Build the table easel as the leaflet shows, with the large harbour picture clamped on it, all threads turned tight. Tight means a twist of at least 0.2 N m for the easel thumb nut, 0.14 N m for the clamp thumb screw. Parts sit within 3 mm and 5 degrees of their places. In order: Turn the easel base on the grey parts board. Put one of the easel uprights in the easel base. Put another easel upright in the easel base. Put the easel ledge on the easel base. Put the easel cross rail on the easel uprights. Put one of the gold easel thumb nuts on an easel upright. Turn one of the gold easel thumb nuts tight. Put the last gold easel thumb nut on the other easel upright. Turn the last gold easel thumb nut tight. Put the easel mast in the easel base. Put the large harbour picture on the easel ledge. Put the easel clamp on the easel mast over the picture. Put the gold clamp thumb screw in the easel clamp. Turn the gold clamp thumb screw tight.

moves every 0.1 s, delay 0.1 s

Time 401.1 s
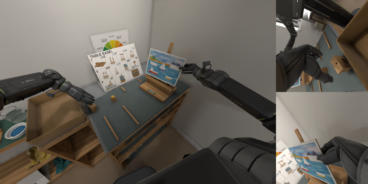C546 R569575375423530556559499581000t514534604i518545605m503542605r490539602l477540592e622574265 L425610341529588537422500562070t513502604i517419606m503419605r489419602l476419589e399546272 E480545

R501508500e499503501
R502507501e500499501
Rt499537475m500494497
hold
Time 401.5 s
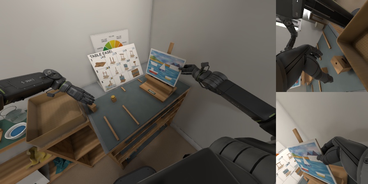C546 R569578376424530558560500580000t514534604i518545605m503542605r490539602l477540592e622575265 L425610341529588537422500562070t513502604i517419606m503419605r489419602l476419589e399546272 E480545

hold
hold
hold
hold
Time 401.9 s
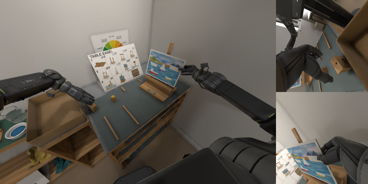C546 R569578376424530558560500580000t513534604i518545605m502543605r490540602l477540592e622575265 L425610341529588537422500562070t513502604i517419606m503419605r489419602l476419589e399546272 E480545

R500497498
hold
hold
hold
Rr501495498
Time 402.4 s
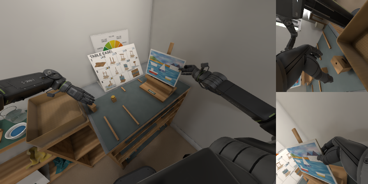C546 R569578376424530558560500580000t513534604i518545605m502543605r490540602l477540592e622575265 L425610341529588537422500562070t513502604i517419606m503419605r489419602l476419589e399546272 E480545

hold
hold
R499499498499503501500
R498499498498505501500
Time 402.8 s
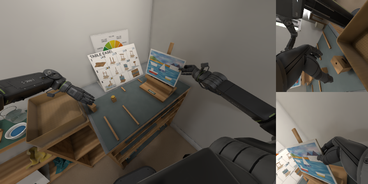C546 R569578376424530558561500579000t513534604i518545605m502543605r489539602l477540592e622575265 L425610341529588537422500562070t513502604i517419606m503419605r489419602l476419589e399546272 E480545

hold
hold
hold
hold
